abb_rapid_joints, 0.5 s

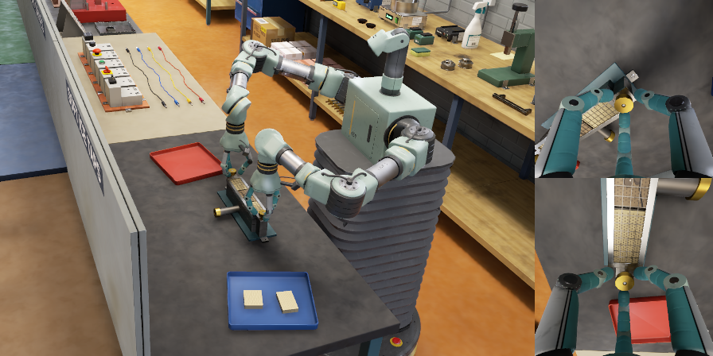R joints 108 27 -113 99 -102 88 -115, 503 -122 92, 0 0 -100, 92 -40 0, 35, tips 0 -25 146, 22 12 146, -23 13 146. L joints 85 32 -79 103 -136 124 112, 490 139 91, 0 0 -100, 10 100 0, 35, tips 0 25 146, 22 -13 146, -23 -12 147. Torso joints 304. Base. Camera 1085 1528 1109, -34 -79 -51, -93 35 7
T_ROB_R: MoveAbsJ [107.9,27.1,-112.7,99.1,-101.9,87.7,-115.4], vmax, fine, tool0;
T_ROB_R: g_MoveTo 34.8;
T_ROB_R: Set_thumb [0.0,-25.1,145.8];
T_ROB_R: Set_index [21.7,12.2,146.0];
T_ROB_R: Set_middle [-22.8,13.2,146.0];
T_ROB_L: MoveAbsJ [84.9,32.2,-78.5,103.2,-135.6,123.7,111.7], vmax, fine, tool0;
T_ROB_L: g_MoveTo 34.9;
T_ROB_L: Set_thumb [0.0,25.4,146.3];
T_ROB_L: Set_index [21.5,-13.2,146.4];
T_ROB_L: Set_middle [-22.7,-11.9,146.6];
Set_torso [303.8];
Set_base [0.0,0.0,0.0];

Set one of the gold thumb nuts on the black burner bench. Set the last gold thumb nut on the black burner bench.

T_ROB_R: MoveAbsJ [105.0,28.0,-108.2,98.9,-106.0,92.3,-46.4], vmax, fine, tool0;
T_ROB_R: g_MoveTo 42.0;
T_ROB_R: Set_thumb [0.0,-28.0,146.2];
T_ROB_R: Set_index [25.5,14.4,146.0];
T_ROB_R: Set_middle [-24.8,14.8,147.0];
T_ROB_L: MoveAbsJ [92.5,32.9,-89.5,103.1,-124.1,111.3,48.3], vmax, fine, tool0;
T_ROB_L: g_MoveTo 41.9;
T_ROB_L: Set_thumb [0.0,28.5,146.8];
T_ROB_L: Set_index [25.2,-14.8,146.5];
T_ROB_L: Set_middle [-25.5,-14.0,146.6];
Set_base [0.1,-0.1,0.0];
